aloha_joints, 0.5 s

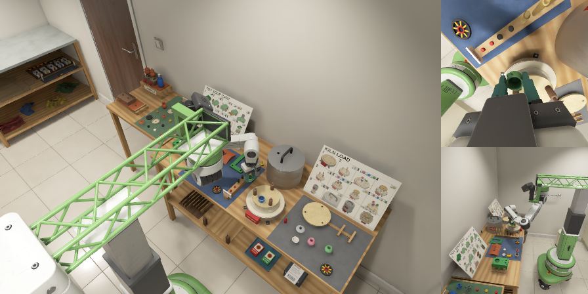R joints -69 63 97 123 -63 -99 -123, 654 13 963, 0 1 -100, 94 -35 0, 34. Torso joints 526. Base. Camera -233 -638 2305, 51 49 -71, 67 -74 -4
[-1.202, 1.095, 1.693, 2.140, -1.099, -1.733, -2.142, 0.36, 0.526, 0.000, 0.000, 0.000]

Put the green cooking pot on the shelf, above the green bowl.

[-0.806, 1.141, 1.598, 2.085, -1.176, -1.757, -2.463, 0.30, 0.526, 0.000, 0.000, 0.000]
